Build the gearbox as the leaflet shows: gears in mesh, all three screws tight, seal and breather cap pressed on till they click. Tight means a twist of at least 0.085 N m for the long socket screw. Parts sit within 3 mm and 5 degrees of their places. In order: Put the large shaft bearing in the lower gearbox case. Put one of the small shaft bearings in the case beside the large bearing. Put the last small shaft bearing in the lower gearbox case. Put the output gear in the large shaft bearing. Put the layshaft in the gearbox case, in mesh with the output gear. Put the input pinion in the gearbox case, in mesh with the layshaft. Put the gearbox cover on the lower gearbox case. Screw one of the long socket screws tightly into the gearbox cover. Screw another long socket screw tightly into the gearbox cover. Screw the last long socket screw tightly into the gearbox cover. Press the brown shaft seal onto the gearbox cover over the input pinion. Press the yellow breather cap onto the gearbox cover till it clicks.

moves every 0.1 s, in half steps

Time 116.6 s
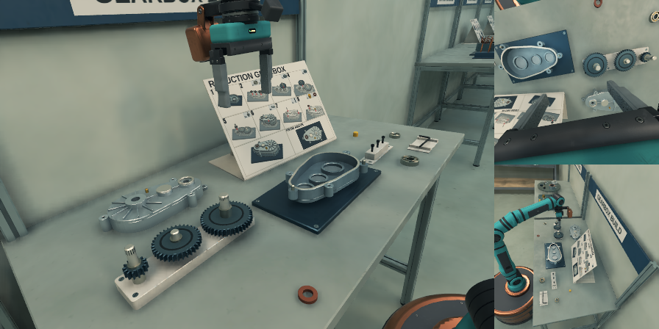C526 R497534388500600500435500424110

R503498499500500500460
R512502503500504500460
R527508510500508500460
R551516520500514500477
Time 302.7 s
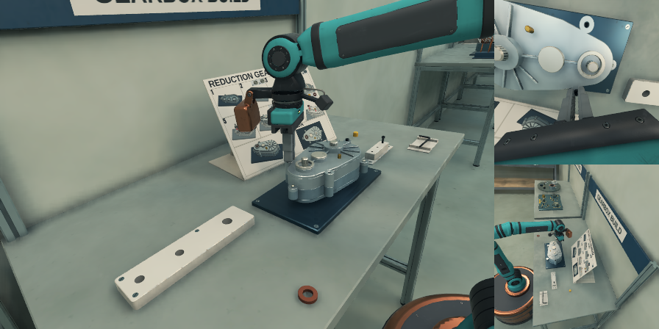C526 R518577408500600500452500412008

R501496498500650500500
R501496498500650500500
R501496498500650500500
R501496498500650500500
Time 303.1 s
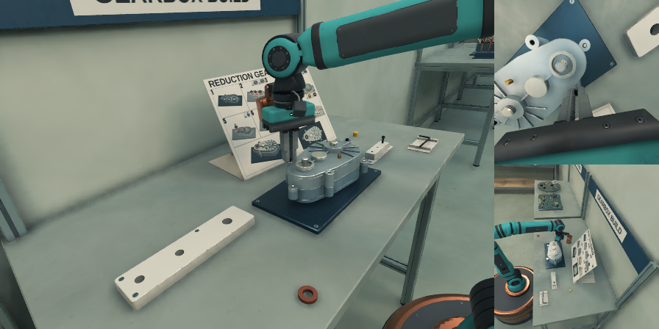C526 R518577408500600500403500474008

R501496498500650500500
R501496498500648500500
R501496498500648500500
R501496498500648500500
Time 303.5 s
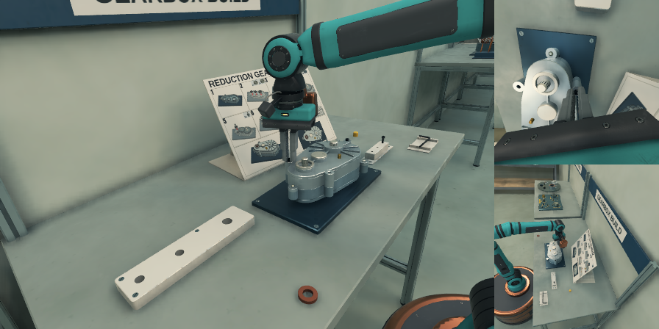C526 R518577408500600500414500551008

R499496497500650500500
R499496497500650500500
R499496497500646500500
R499496497500612500500
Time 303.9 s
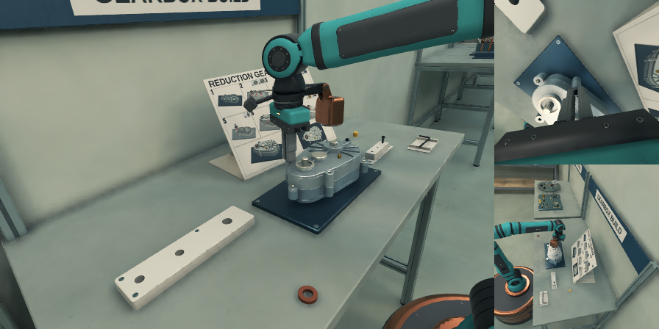C526 R518577408500600501477500597008

R501496498500570500500
hold
R501496498
hold
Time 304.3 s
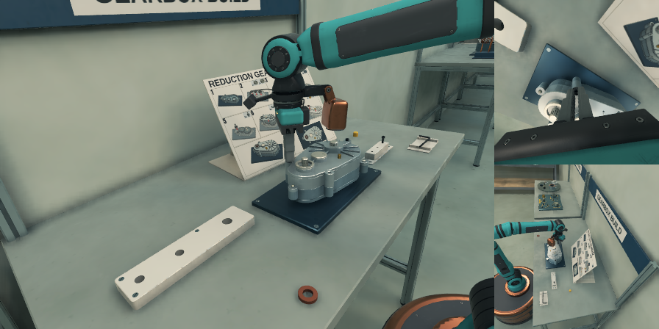C526 R518577408500600500497500600008

hold
R501496498499500502516
hold
hold
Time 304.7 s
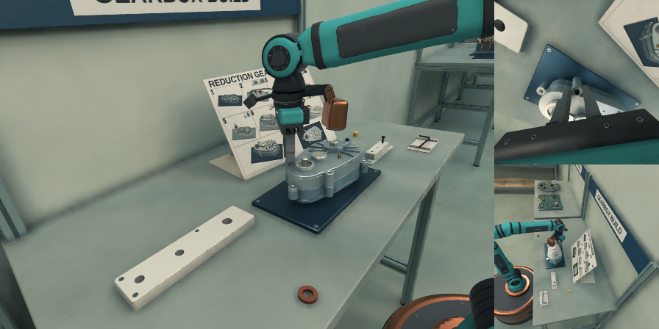C526 R518576408500600500498500600024

R501498498500500500500
R501498498500496500500
R501498498500462500500
R502496501500418500500
R502494501500378500500
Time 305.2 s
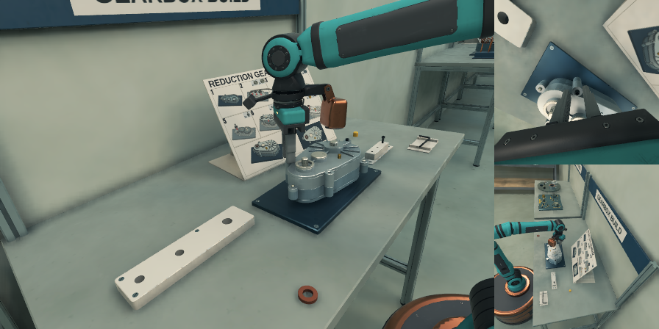C526 R518576408500600500483500598024

R503492499500356500500
R501492498500348500500
R501492498502346501500
R501492498502346501500
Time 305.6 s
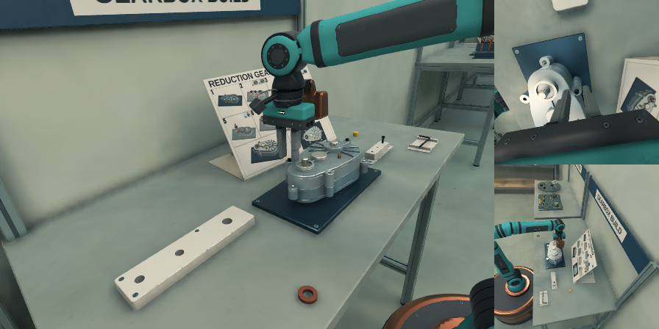C526 R518575408500600500418500557024

R503492499502346501500
R503492499500346500500
R503490499500348500500
R506480502500376500500
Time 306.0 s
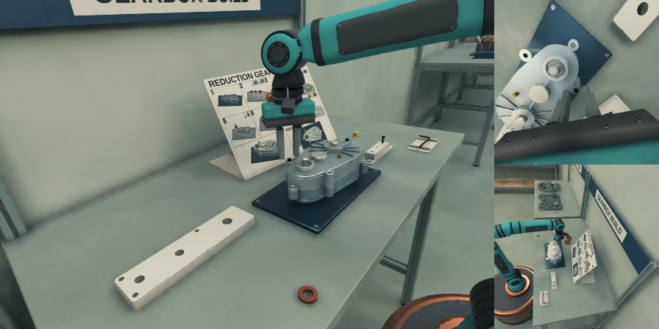C526 R518575408500600500401500488024

R513466506500410500500
R537456523500438500500
R565452543500450500500
R594462561499454502500
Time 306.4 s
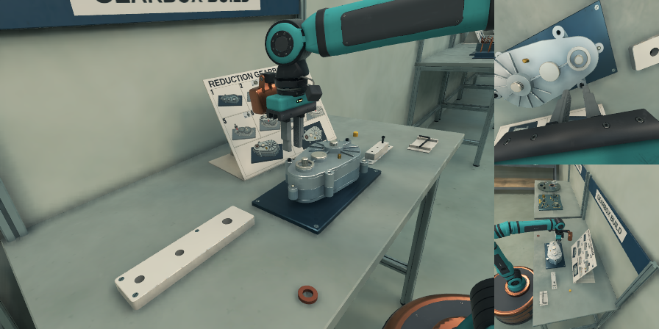C526 R522569411500600500421500438024

R612474573500454500500
R621490581500452500500
R626500584500452500500
R628506585500452500500
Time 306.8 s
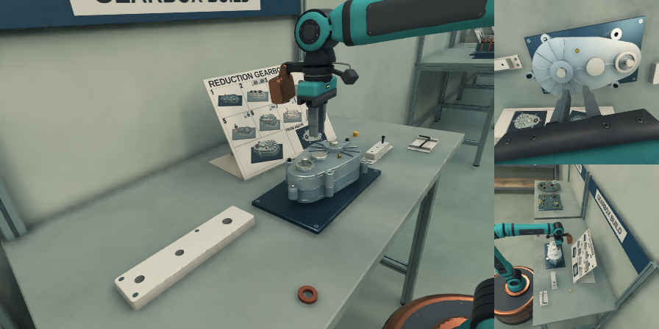C526 R540566423500600500440499420024

R628510585501452498500
R628512585503452499500
R628512585503450499500
R628514585503450499500
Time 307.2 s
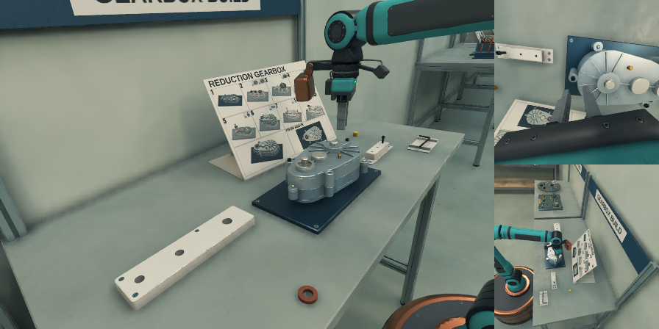C526 R559568436499600499462499407024

R628514585501450498500
R628518585501452498500
R628522585501452498500
R623528582501452498500
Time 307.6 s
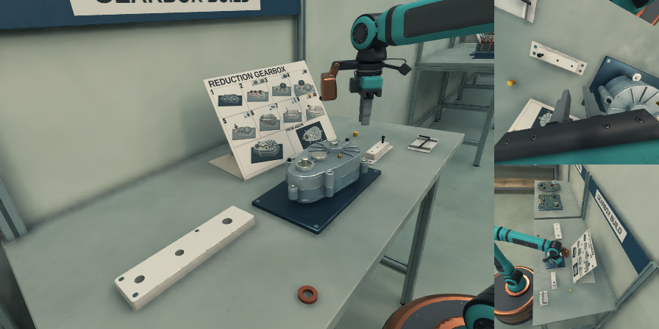C526 R579571449499600499488499401024

R615536577502452497500
R597544564502452497500
R575552550502452497500
R549548531501460498500
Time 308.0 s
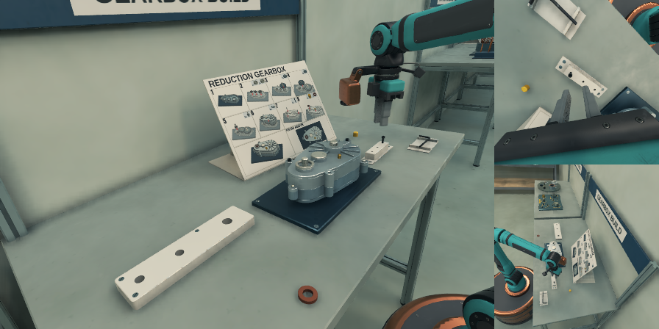C526 R595577460499600500514500401024

R527542517501470498500
R513528506501482498500
R504516500
R501508498500496500500
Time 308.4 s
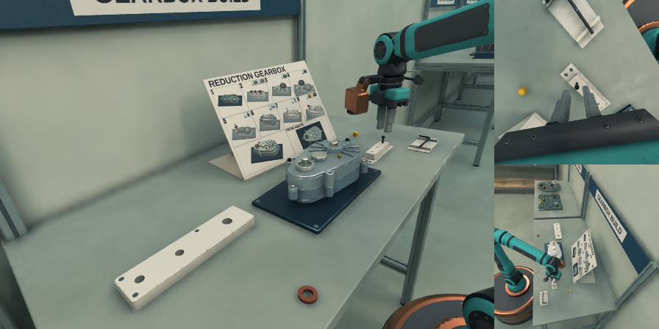C526 R598583462500600500527500404024

R501504498
hold
hold
hold
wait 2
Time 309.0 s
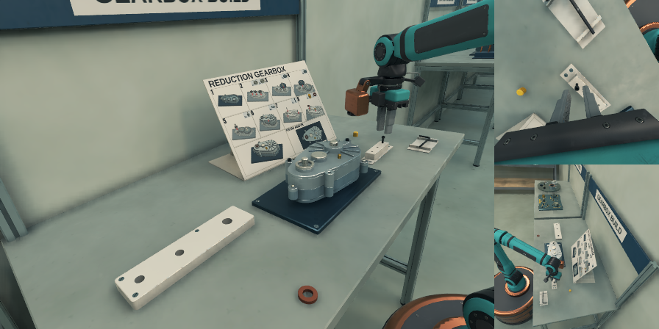C526 R598584462500600500528500404024

R499498497
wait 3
R499510497
R499520494
R499524494
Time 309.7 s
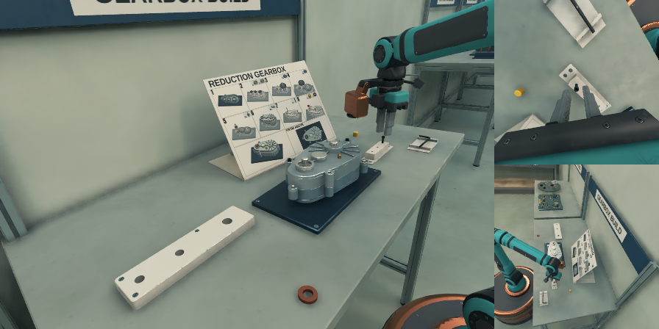C526 R598585462500600500528500404024

R499520497
R501514498
R501510498
hold
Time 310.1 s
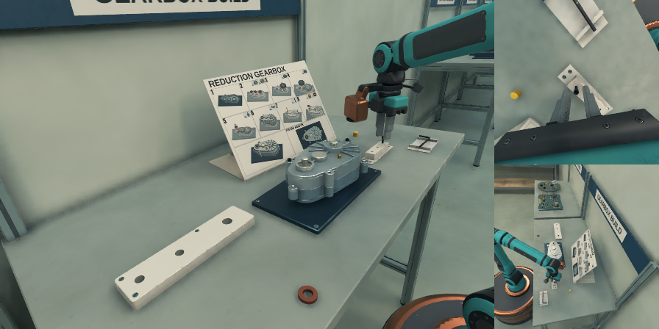C526 R598588462500600500528500404024

hold
hold
hold
R501498498500500500476
hold
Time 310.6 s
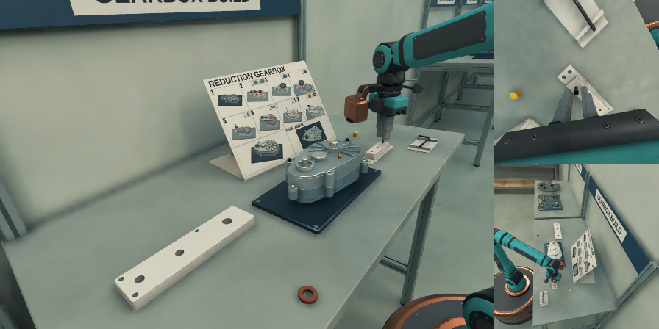C526 R598589462500600500528500404009

hold
hold
R499486497
R499466497
R493438489502492501500
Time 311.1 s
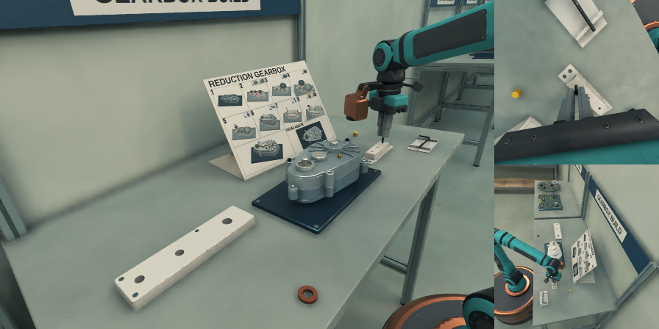C526 R598586462500600500528500404008

R479414473502480501500
R459406448502468501500
R437414420500458500500
R421432400500452500500
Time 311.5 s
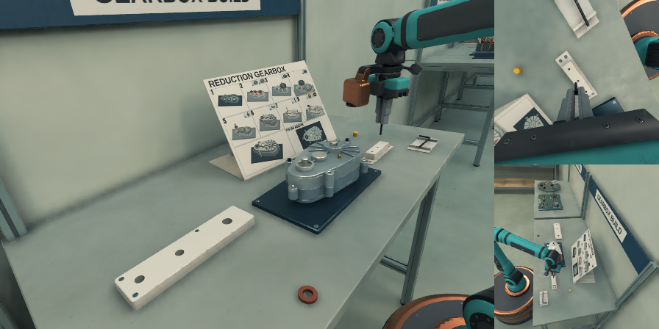C526 R591573454500600501544501410008

R411446387498450499500
R405458381500450500500
R404466378497448501500
R403470377499448502500
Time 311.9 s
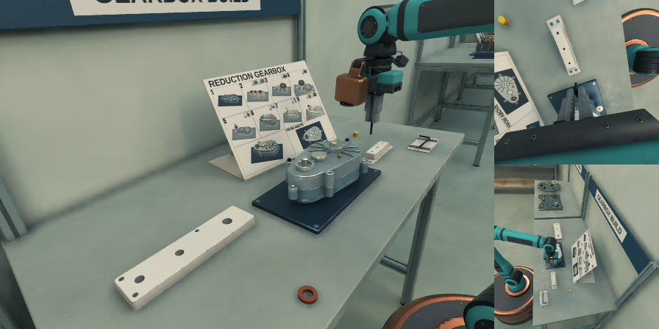C526 R576566436501600501566500425008

R403472377497448501500
R403472377499448502500
R403472377497448501500
R403474377499448502500
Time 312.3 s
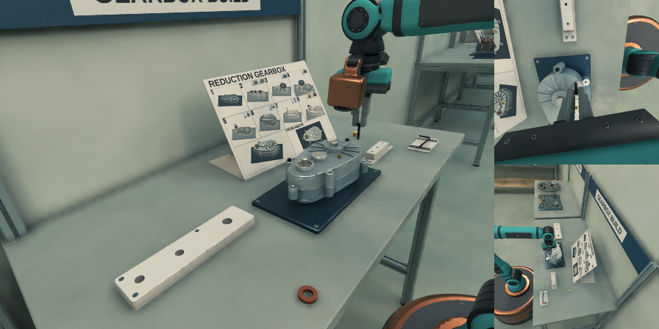C526 R561562418501600501584500446008

R401478379497450501500
R403484380497450501500
R407492382497448501500
R417506396498448503500
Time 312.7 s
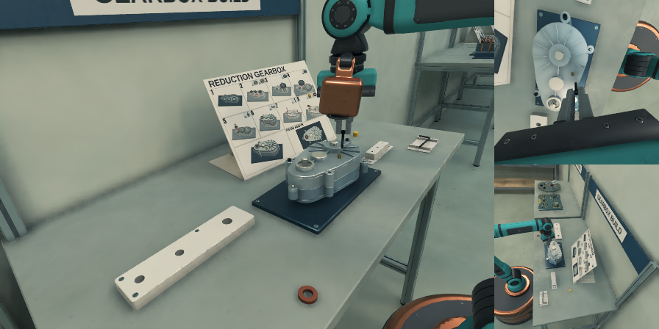C526 R546560400501600501596499471008

R431522411498448503500
R451532436499454502500
R471534460497462501500
R487528480498474499500
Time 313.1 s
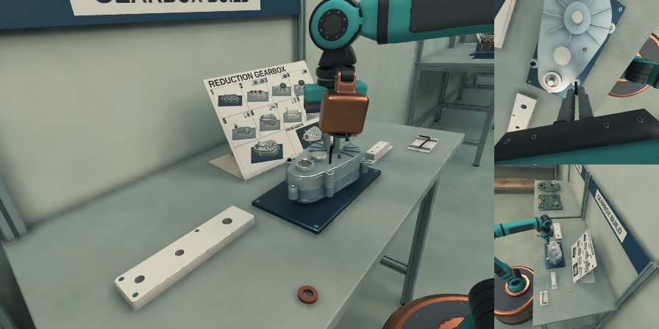C526 R538564390500600501600500495008

R495520492
R499512497500494500500
hold
hold
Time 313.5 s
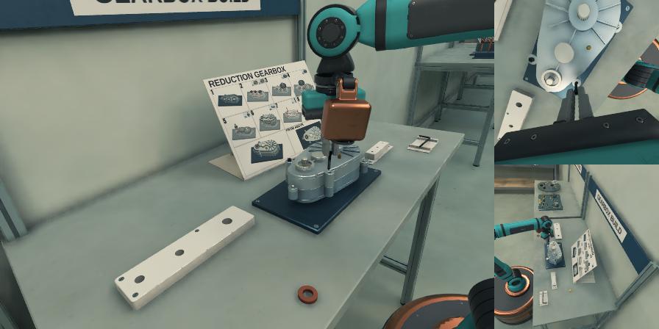C526 R538567390500600500600500499008

R501500498
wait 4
R503498499
hold
hold
R503500499
R503504499
R503508499
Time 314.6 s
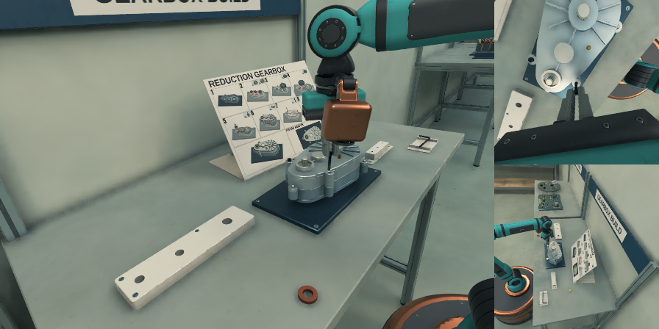C526 R538567390500600500600500499008

R503510499
R503508499
hold
hold
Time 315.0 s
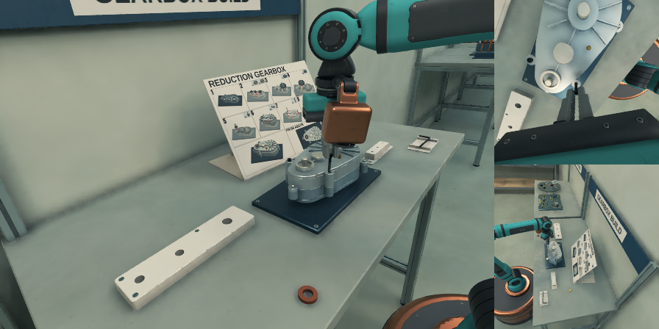C526 R538568390500600500600500499008

R501502498
R501500498
R501496498
R501494498
hold
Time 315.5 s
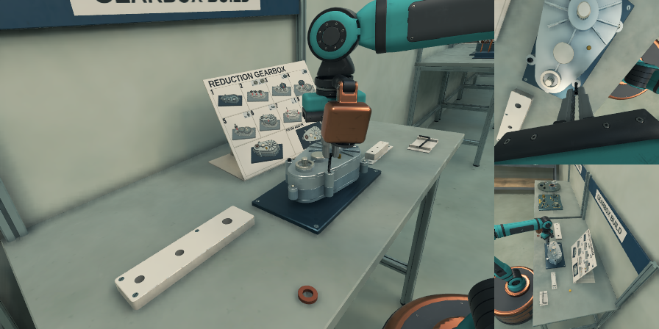C526 R538568390500600500600500499008

R503494499
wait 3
R501498498
hold
R499504497
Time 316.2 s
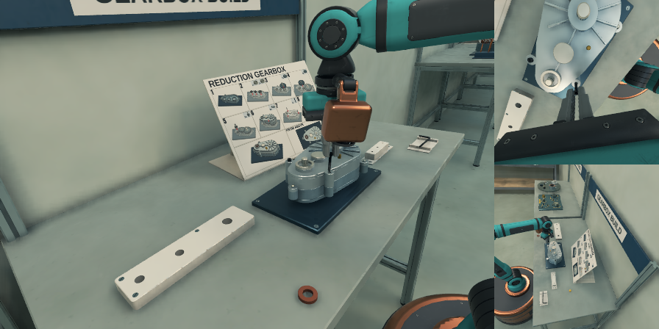C526 R538567390500600500600500499008

R501508498
R501508498
hold
hold
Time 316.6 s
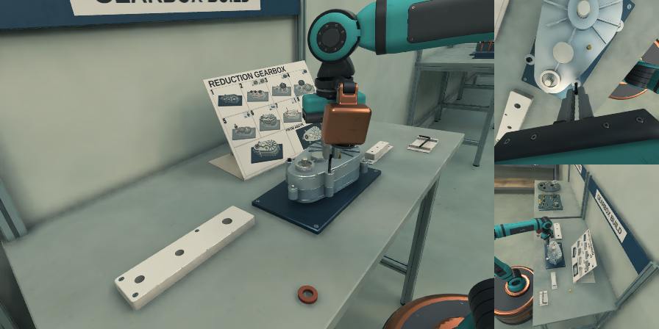C526 R538568390500600500600500499008

hold
hold
R501510498
R501524498
R503534499
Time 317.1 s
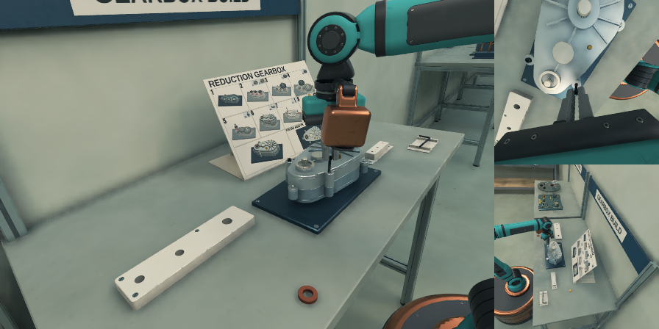C526 R538569390500600500600500499008

R503536499
R503530499
R501522498
R501512498
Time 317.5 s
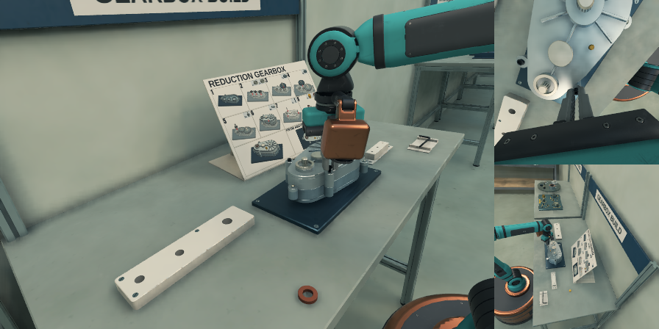C526 R538575390500600500600500499008

hold
hold
hold
R503500499500542500500
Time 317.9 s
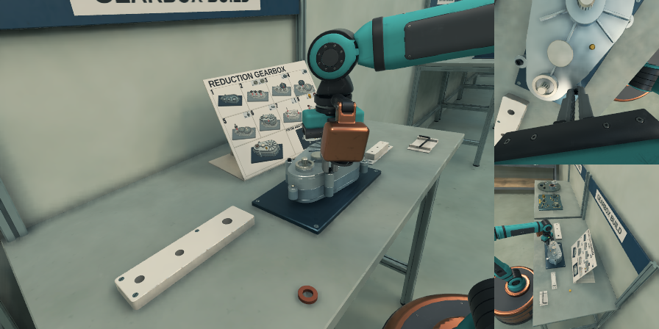C526 R538576390500600500600500499008

R503500499499584502500
R503500499499622502500
R503500499499636502500
R503500499500642500500
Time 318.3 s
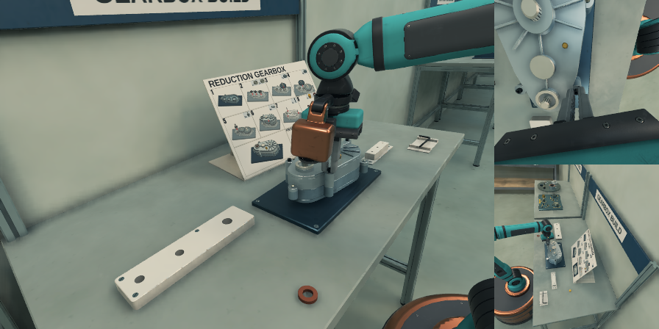C526 R537576390500600500582500442008

R504500498500642500500
R504500498500644500500
R504500498500644500500
R504500498500644500500
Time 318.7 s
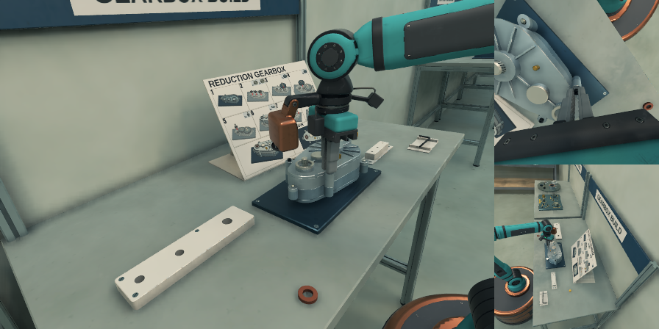C526 R537576390499600500518500402008

R505500496500644500500
R505500496500642500500
R505500496500644500500
R505500496498644499500
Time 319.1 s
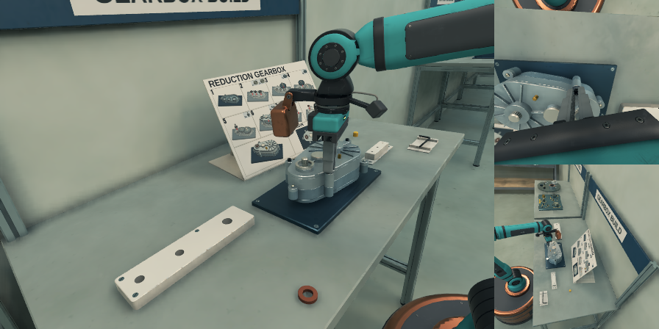C526 R537576390499600501445500417008

R505500496498644499500
R504500493498642499500
R504500493498642499500
R504500493498644499500
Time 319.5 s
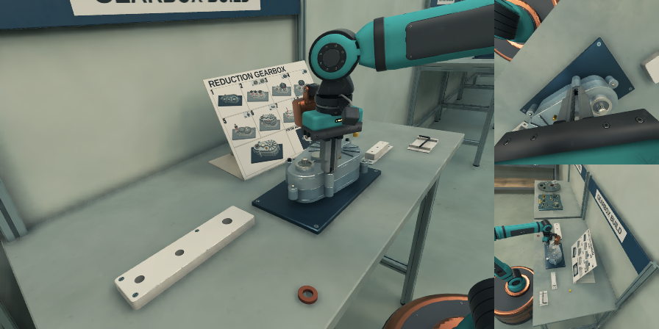C526 R538576390499600501402499478008

R504500493498644499500
R503500495497644501500
R502500494497644501500
R502500494497644501500
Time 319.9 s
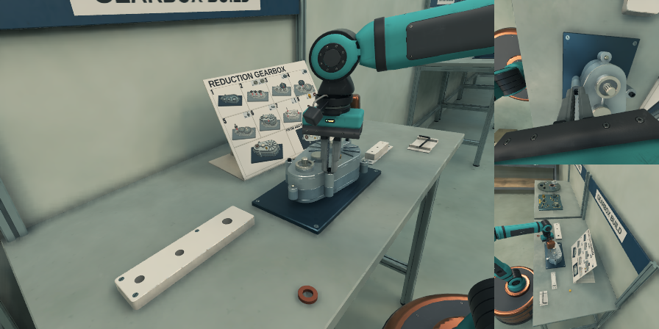C526 R538576390499600502410499544008

R502500494497644501500
R502500494497642501500
R502500494497636501500
R500500496497600501500
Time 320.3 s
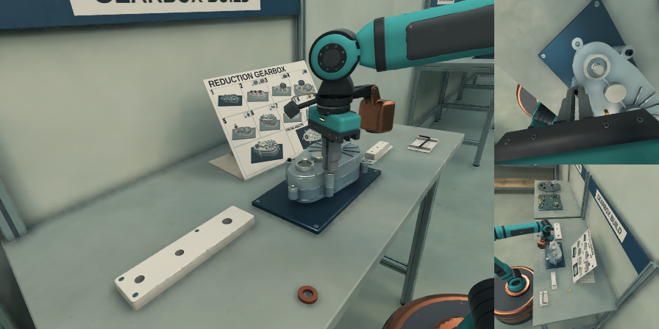C526 R538576390500600501473499596008

hold
R500500496497524501500
hold
hold
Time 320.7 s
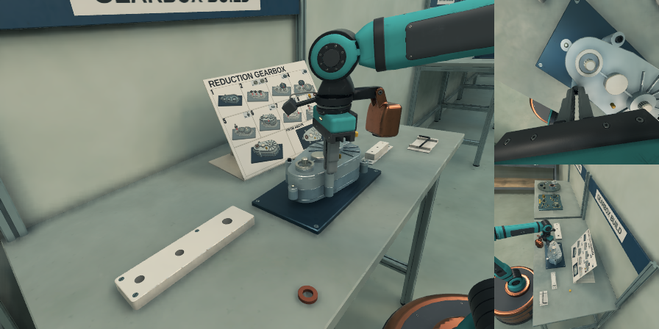C526 R538576390500600501490499599008

hold
R501498498500500500500
hold
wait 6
R501498498500500500515
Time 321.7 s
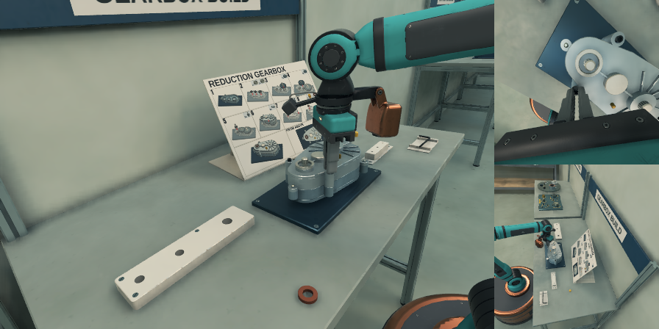C526 R538576390500600501490499600008

R501498498500500500507
hold
R501498498500472500500
R499500497498430499500
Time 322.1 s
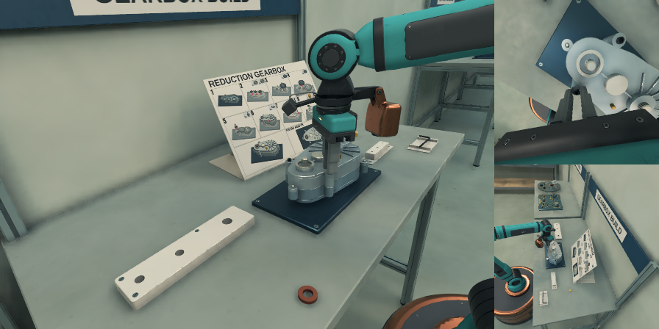C526 R538576390500600501484499599015

R500500496498388499500
R499500497498364499500
R501498498500354500500
R501498498499352502500
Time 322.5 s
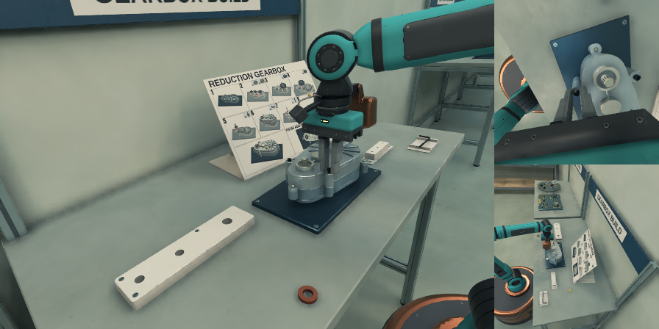C526 R538576390501600500424500565015

R503498499499350502500
R503498499500350500500
R503498499502350501500
R501498498502352501500
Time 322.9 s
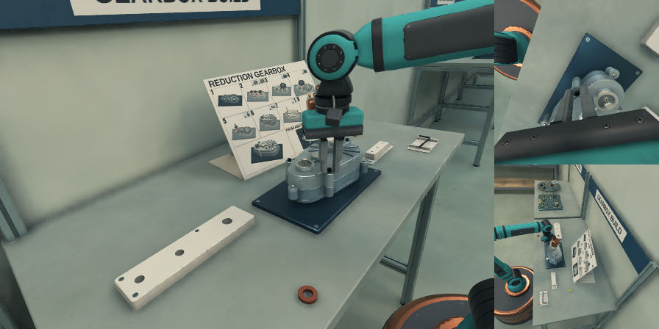C526 R538576390500600500400500490015

R501498498500352500500
R501498498500352500500
R503498499500350500500
R503498499500350500500
